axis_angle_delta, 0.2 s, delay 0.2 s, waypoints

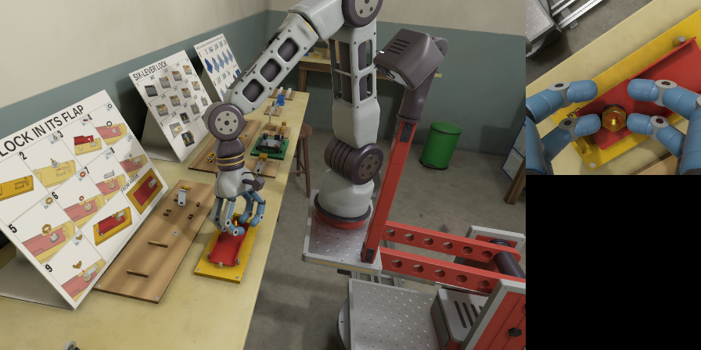R 567 317 32, -25 16 -96, 52 85 1, 25, tips 18 -21 131, 18 20 130, -18 20 131, -18 -20 131. Base. Camera 440 942 539, 12 -86 -49, -98 -19 8

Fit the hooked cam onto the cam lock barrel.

position: 6.0 -2.9 1.2; rotation: 0.35 -0.17 -0.92 12.5; gripper: 2.4; thumb: 0.0 0.0 0.0; index: 0.0 0.0 0.0; middle: 0.0 0.0 0.0; ring: 0.0 0.0 0.0
base: 0.0 -0.1 0.0
